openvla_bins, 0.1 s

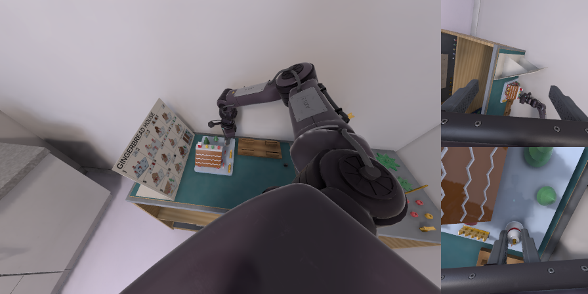R 38 -35 851, 0 62 79, -26 -76 60, 19. L -475 355 163, 3 -38 93, -9 -92 -37, 110. Base. Head -38 52. Camera 712, 0 -61 -79

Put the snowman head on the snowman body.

128 128 128 128 129 128 68 128 128 128 128 128 128 255 128 128 128 128 128
